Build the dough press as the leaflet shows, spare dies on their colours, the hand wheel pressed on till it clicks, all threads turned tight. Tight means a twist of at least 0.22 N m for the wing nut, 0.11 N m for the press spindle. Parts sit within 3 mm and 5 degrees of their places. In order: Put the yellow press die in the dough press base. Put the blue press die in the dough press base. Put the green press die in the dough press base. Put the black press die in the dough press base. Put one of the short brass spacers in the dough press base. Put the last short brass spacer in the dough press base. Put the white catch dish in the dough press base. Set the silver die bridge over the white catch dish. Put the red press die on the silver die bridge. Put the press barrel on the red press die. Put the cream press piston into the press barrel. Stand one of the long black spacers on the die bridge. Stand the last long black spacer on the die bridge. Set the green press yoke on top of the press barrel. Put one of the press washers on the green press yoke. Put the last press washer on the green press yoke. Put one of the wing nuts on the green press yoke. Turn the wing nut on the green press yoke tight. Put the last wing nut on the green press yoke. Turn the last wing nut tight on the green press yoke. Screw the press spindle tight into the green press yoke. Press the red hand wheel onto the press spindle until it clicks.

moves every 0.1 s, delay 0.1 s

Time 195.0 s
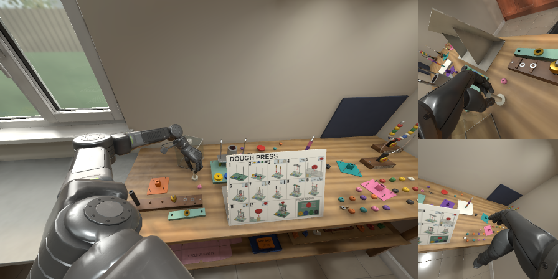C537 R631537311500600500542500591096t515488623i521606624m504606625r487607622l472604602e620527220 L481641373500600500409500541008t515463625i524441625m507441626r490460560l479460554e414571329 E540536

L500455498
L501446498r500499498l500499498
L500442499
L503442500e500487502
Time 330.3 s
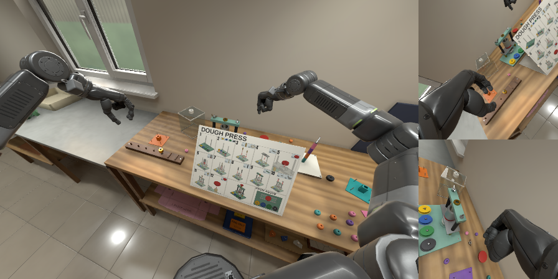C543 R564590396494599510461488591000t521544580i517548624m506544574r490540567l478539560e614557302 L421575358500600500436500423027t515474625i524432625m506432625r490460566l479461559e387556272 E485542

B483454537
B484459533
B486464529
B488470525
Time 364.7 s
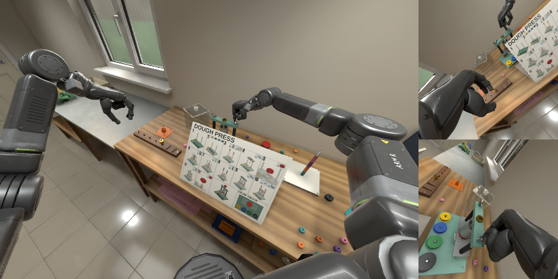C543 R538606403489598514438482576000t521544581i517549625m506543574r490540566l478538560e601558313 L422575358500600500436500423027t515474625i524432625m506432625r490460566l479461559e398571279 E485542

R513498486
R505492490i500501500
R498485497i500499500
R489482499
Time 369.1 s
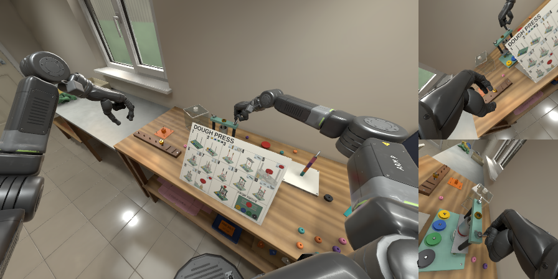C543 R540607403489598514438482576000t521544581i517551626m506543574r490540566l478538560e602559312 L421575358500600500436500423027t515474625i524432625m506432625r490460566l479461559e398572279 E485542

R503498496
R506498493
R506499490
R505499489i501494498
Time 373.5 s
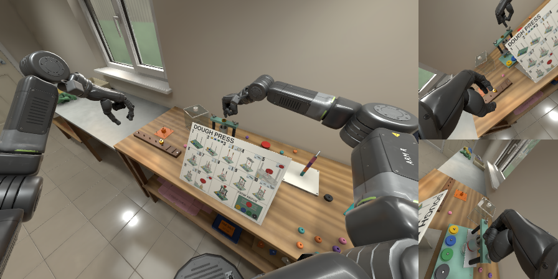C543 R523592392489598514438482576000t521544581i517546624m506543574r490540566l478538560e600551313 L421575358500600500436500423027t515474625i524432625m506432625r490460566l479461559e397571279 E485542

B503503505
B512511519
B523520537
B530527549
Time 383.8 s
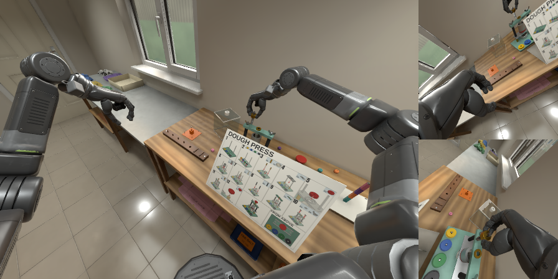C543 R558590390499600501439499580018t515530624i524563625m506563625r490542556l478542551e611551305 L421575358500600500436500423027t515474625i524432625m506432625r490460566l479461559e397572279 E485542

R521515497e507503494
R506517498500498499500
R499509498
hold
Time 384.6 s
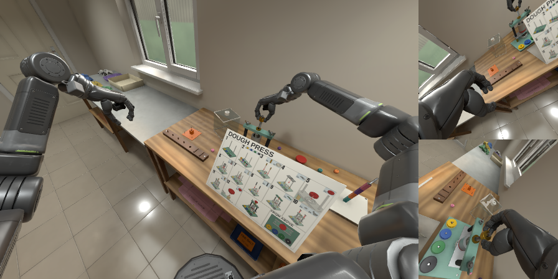C543 R566595390500600500436499576018t515530624i524563625m506563625r490542556l478542551e614553301 L421576358500600500436500423027t515474625i524432625m506432625r490460566l479461559e397572279 E485542

R498499499
R497499499
hold
R498498498
hold
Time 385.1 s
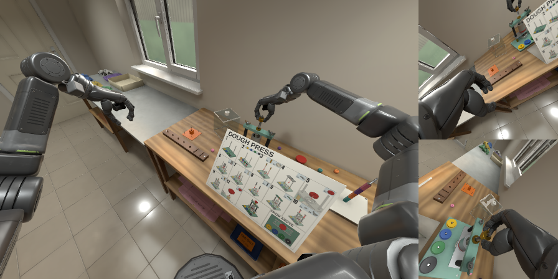C543 R566595390500600500436499576018t515530624i524563625m506563625r490542556l478542551e614553302 L421576358500600500436500423027t515474625i524432625m506432625r490460566l479461559e397572279 E485542

hold
hold
R500498498501500501500
R500499497503500501500
R499500497
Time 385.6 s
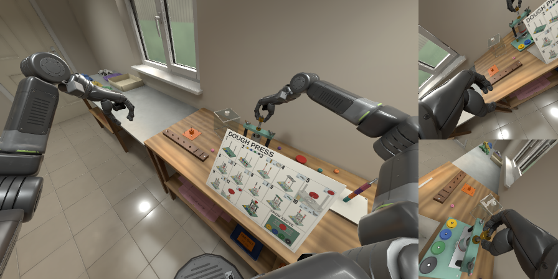C543 R566595390499600501436499576018t515530624i524563625m506563625r490542556l478542551e615553301 L421576358500600500436500423027t515474625i524432625m506432625r490460566l479461559e397572279 E485542

R499501498
R499502498
R499503499
R499503499
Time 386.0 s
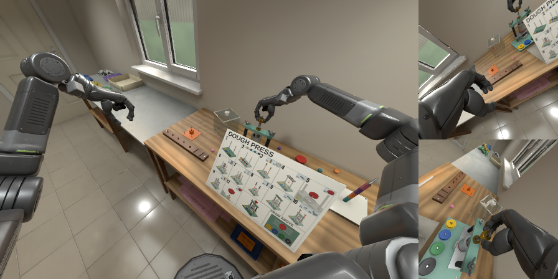C543 R566596389499600503436497576018t515530624i524563625m506563625r490542556l478542551e616553300 L421576358500600500436500423027t515474625i524432625m506432625r490460566l479461559e397572279 E485542

R499503499
R499503498
R499503498
R499504498
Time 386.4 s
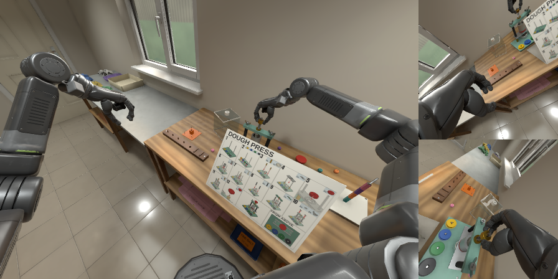C543 R566598389499600503436497576018t515530624i524563625m506563625r490542556l478542551e616554300 L421576358500600500436500423027t515474625i524432625m506432625r490460566l479461559e397572279 E485542

R500503499
R500501499
R499499499
hold
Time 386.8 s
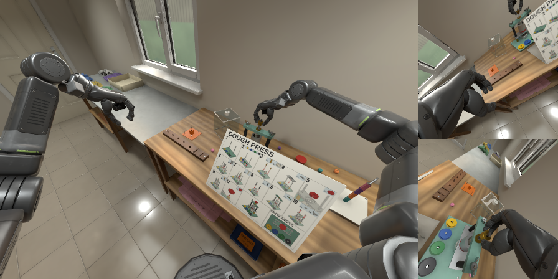C543 R566600389499600503436497576018t515531624i524564625m506563625r490542556l478542551e616555300 L421576358500600500436500423027t515474625i524432625m506432625r490460566l479461559e397572279 E485542

hold
hold
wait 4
R499498498500515500500
R499498498500529500500
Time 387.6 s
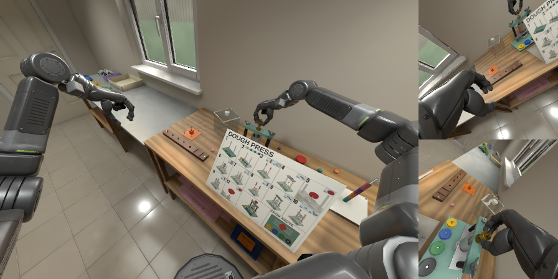C543 R566600389499600503437497577018t515531624i524564625m506563626r490542556l478542551e616555300 L421576358500600500436500423027t515474625i524432625m506432625r490460566l479461559e397572279 E485542

R499498498501537500500
R499498498500538500500t502518494m500490495r500501500
R499498499500538500500
R499498499500536500500
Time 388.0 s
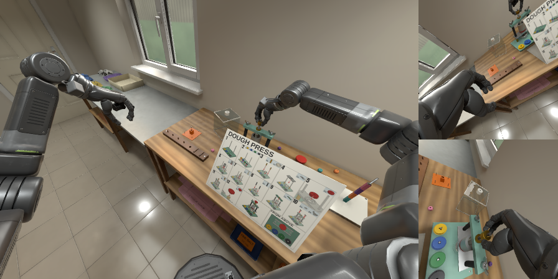C543 R566600389500600503481497598018t514531624i524564625m506563625r490543556l478542551e617553299 L421576358500600500436500423027t515474625i524432625m506432625r490460566l479461559e397572279 E485542

R499498499501524500500
hold
hold
hold
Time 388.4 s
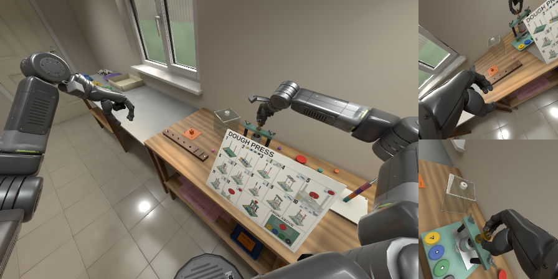C543 R566600389501600504509496600018t514530624i524563625m506563625r490543556l478542551e614553302 L421576358500600500436500423027t515474625i524432625m506432625r490460566l479461559e397572279 E485542

Rt501510497i499494498m500495498
R499498498500501500500t499500500i500499500m500499500
Rt500499500i500501500m500501500
R499498499499501500500t500499500i500502500m500502500
R500500501496499500500t500498500i500502500m500502500
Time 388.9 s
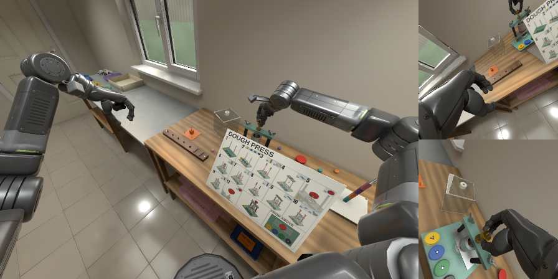C543 R566600389501600503510497599021t514528624i524565625m506565625r490543556l478542551e614553302 L421576358500600500436500423027t515474625i524432625m506432625r490460566l479461559e397572279 E485542

R499501503493498500500t500498500i500503500m500503500
R499502505490497500500t501491500i500508500m500508500r500498503l501498502
R499502506489496501500t501490500m500508500r500499503l501497503e486494514
R500502506488496501500r500498506l500498505
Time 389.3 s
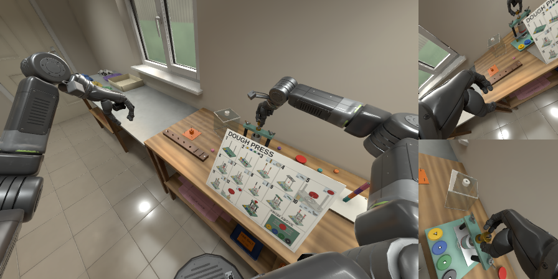C543 R565601391501600492507508599033t515522624i524571625m506571625r490542558l479540552e611553305 L421576358500600500436500423027t515474625i524432625m506432625r490460566l479461559e397572279 E485542

R500501505489496501500t500498500r500500504
R499502504490497501500t500501500r500500502
R498502504492498501500t500502500r500500502l501500502
R494501506495498500500t500503500
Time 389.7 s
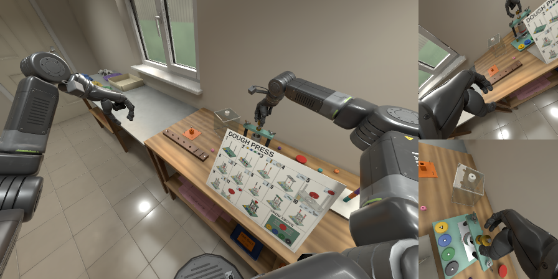C543 R566602393500597477502523597043t515516624i524574625m506574626r490541562l478539556e605551310 L421575358500600500436500423027t515474625i524432625m506432625r490460566l479461559e397571279 E485542

R489500509498499500500r500500502l501500502
R489499512t501507500r500500502l500500502
R494499514t502510499
R503499514t501513499r500499501
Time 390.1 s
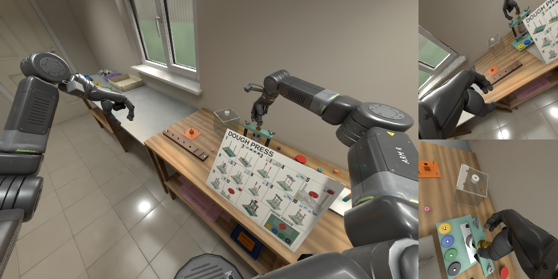C543 R562603397500596473500527596047t516512625i524574625m506574626r490541565l479539559e599551315 L421575358500600500436500423027t515474625i524432625m506432625r490460566l479461559e397572279 E485542

R510499512t498513499r500499501
R515499506t496509499
R517499499t495504499
R515499491t496500500
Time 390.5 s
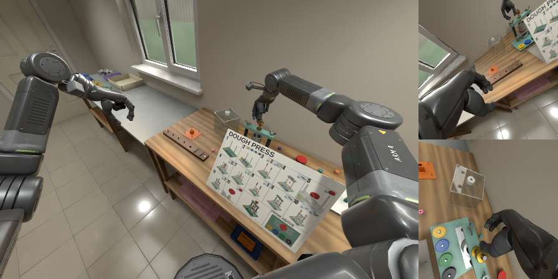C543 R566603400500596474501526596032t517527624i524574625m506574626r490540566l479539559e596552316 L422576358500600500436500423027t515474625i524432625m506432625r490460566l479461559e398571278 E485542

R509499486t496496500
R501499484t498493501
R493499484t500491501
R487499489t502491501
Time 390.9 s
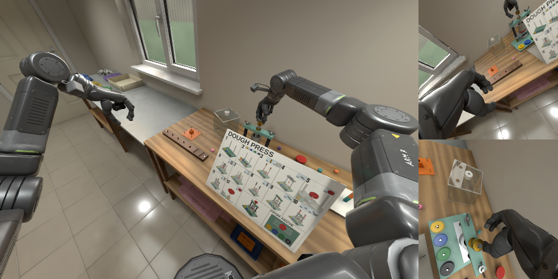C543 R569603396500597474501526597032t511527623i524574625m506574626r490540566l479539559e600552313 L421575358500600500436500423027t515474625i524432625m506432625r490460566l479461559e397572279 E485542

R482499494t505490502
R480498501t508493501
R482498507t510498501
R489498513t510505500
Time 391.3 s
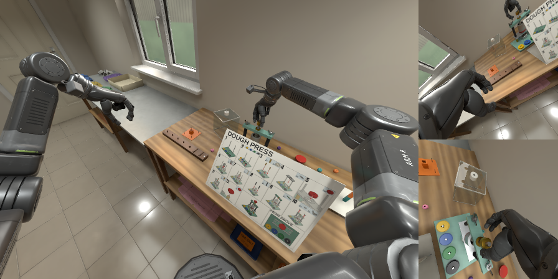C543 R564604395500596474500526596049t511510624i524574625m506574626r490540566l479539559e600552313 L421575358500600500436500423027t515474625i524432625m506432625r490460566l479461559e397572279 E485542

R497499515t507509500
R507500512t502510500
R513499507t499508500e497496501
R516499500t496506500e503496498
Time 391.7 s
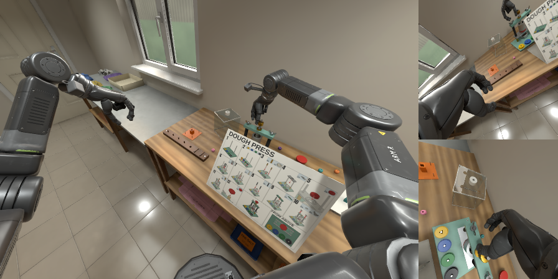C543 R564604400500596474501526596041t522518625i524574625m506574626r490540566l479539559e596553316 L422576358500600500436500423027t515474625i524432625m506432625r490460566l479461559e398571279 E485542

R516499494t493503499e509498494
R513500487t491499500e513502492
R507501483t490493500
R499501482t492487502
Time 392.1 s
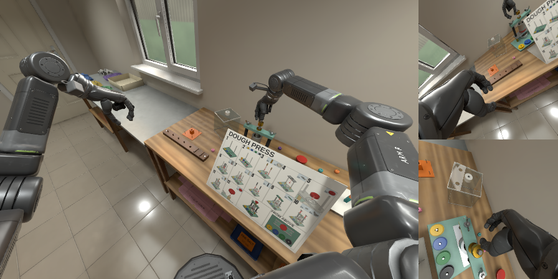C543 R569604398500597474501526597026t518533622i524574625m506574626r490540566l479539559e599552314 L421576358500600500436500423027t515474625i524432625m506432625r490460566l479461559e397572278 E485542

R491501483t496483502
R484500490t501485502
R480499497t504489501
R482499506t506495501
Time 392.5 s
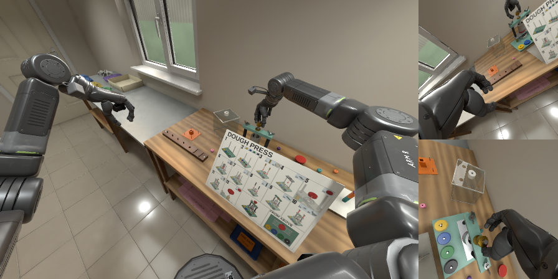C543 R566605394500597474501526597045t508514624i524574625m506574626r490540566l479539559e601553313 L421576358500600500436500423027t515474625i524432625m506432625r490460566l479461559e396572279 E485542

R488499511t507501501
R497500514t506506500
R504500513t503510500
R511499509t500512499
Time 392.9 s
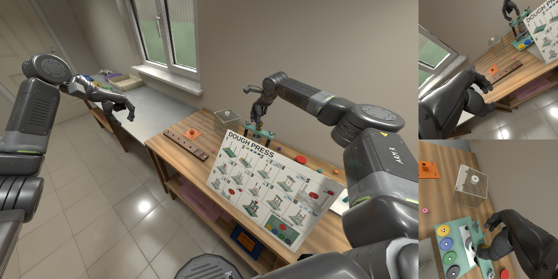C543 R563605399500596474501526596051t519508625i524574625m506574626r490540566l479539559e597553316 L421576358500600500436500423027t515474625i524432625m506432625r490460566l479461559e398572279 E485542

R516499503t496512499
R518499496t493509499
R517500490t489506500
R511501485t487499500
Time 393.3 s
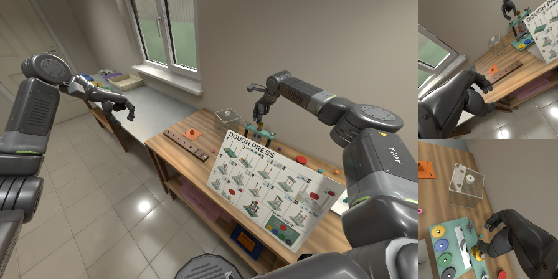C543 R567604400499597474501526597032t523527623i524574625m506574626r490540566l479539559e597553316 L422576358500600500436500423027t515474625i524432625m506432625r490460566l479461559e398572278 E485542

R505502482t488492501
R495502483t492486502
R486501487t497485502
R482499496t502489501
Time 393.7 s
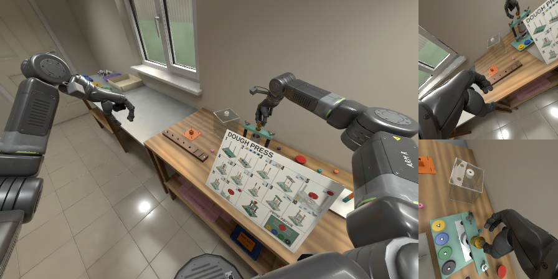C543 R568605395500597474501526597036t507523623i524574625m506574626r490540566l479539559e601553312 L421576358500600500436500423027t515474625i524432625m506432625r490460566l479461559e396572278 E485542

R481499503t505493501
R486499510t508499501e485498510
R492498513t510505501e484496511
R501498514t508511501
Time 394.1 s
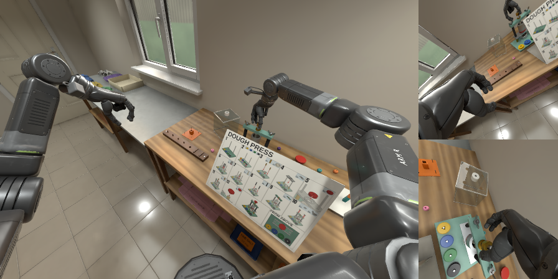C543 R563606396500596474501526596054t511505624i524574625m506574626r490540566l479539559e599553315 L421576359500600500436500423027t515474625i524432625m506432625r490460566l479461559e397572279 E485542

R508498513t503515500
R514499507t499516499
R517500500t494513498
R517500491t492509499
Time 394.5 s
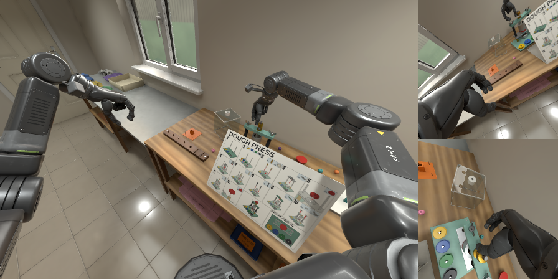C543 R565605400500597474501526597039t523520624i524574625m506574626r490540566l479539559e596553316 L422576358500600500436500423027t515474625i524432625m506432625r490460566l479461559e398572279 E485542

R513501486t490502500
R505501482t491495501
R496501482t493490501
R488500486t498487502
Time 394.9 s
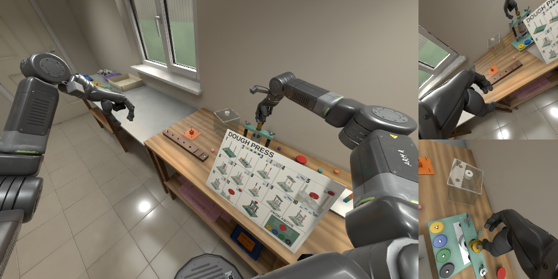C543 R569605396500597474501526597027t511532622i524574625m506574626r490540566l479539559e600553313 L421576358500600500436500423027t515474625i524432625m506432625r490460566l479461559e397572278 E485542

R484499492t502486502
R485499496t506489502
Rt510494501
Rt511500501
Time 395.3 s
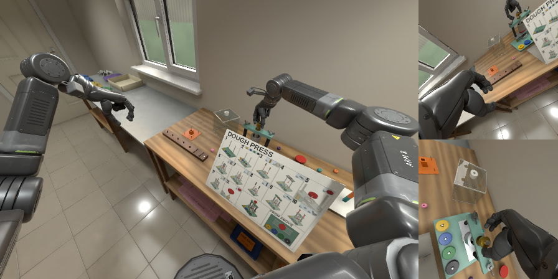C543 R565606394500597474501526597046t508513624i524574625m506574626r490540566l479539559e601553313 L421576358500600500436500423027t515474625i524432625m506432625r490460566l479461559e397572279 E485542

Rt508504500
Rt505505500
Rt502506499
R499498500t500507499
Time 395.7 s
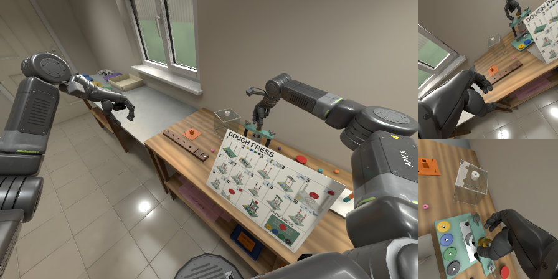C543 R565606394500597474501526597046t518513625i524574625m506574626r490540566l479539559e601553313 L421576358500600500436500423027t515474625i524432625m506432625r490460566l479461559e397572279 E485542

R495499503t499508499
R491499508t498509500
R493499512t498510500
R499499514t498511499
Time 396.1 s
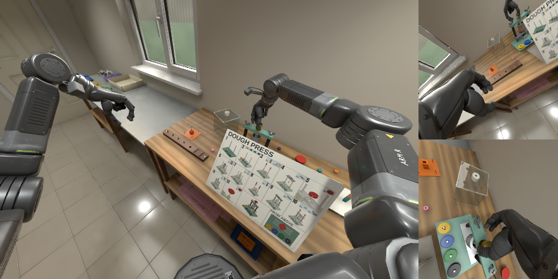C543 R562606396500597474501526597044t518515625i524574625m506574626r490540566l479539559e599553315 L421576358500600500436500423027t515474625i524432625m506432625r490460566l479461559e397572279 E485542

R508500512t496509499
R514500507
R516499500t495501500
R515499494t495498500
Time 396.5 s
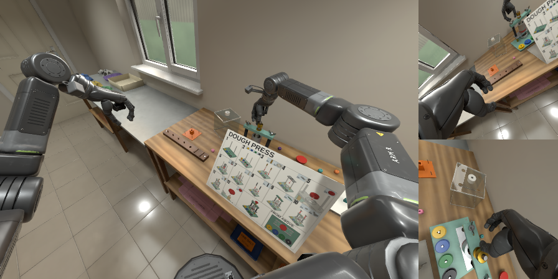C543 R565606400500597474501526597032t517527624i524574625m506574626r490540566l479539559e596554316 L422576358500600500436500423027t515474625i524432625m506432625r490460566l479461559e398572278 E485542

R510499488t496495500
R505500484t497492501
R496499483t499490501e511496493
R489499485t502490501
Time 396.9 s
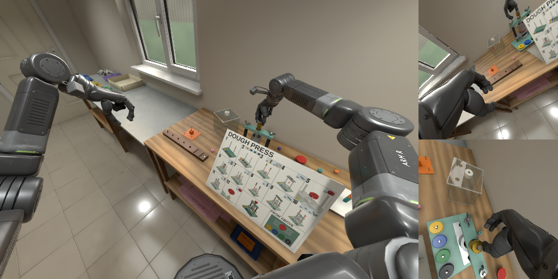C543 R569607396500597474501526597034t511525623i524574625m506574626r490540566l479539559e600554313 L421576358500600500436500423027t515474625i524432625m506432625r490460566l479461559e397572278 E485542

R484498492t504492501
R481498499t507494501
R482498506t509498501
R487498511t510504500
